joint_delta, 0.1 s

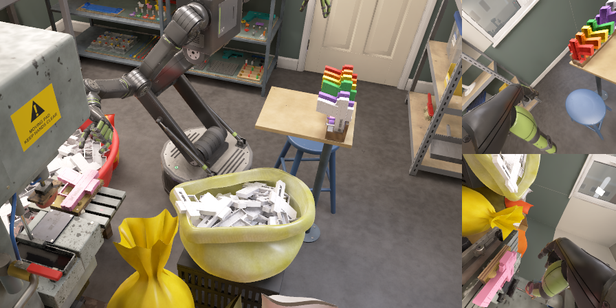R joints -30 28 99 87 80 -63 -123, 54 -804 120, 20 -90 -38, 98 22 0, 35, tips 15 12 124, 15 81 125, 6 44 74, -10 40 66, -21 39 59. L joints 90 89 -60 131 85 -85 42, 364 339 262, 0 0 -100, -100 0 0, 96, tips 15 12 123, 21 -106 124, 4 -106 125, -13 -107 122, -28 -104 102. Torso joints 332. Base. Camera 899 -1493 975, -34 68 -65, 88 48 4

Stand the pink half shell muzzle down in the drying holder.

R538487489459523531398499t500500500i500501500m500500499r500500499l500500499 B500500500
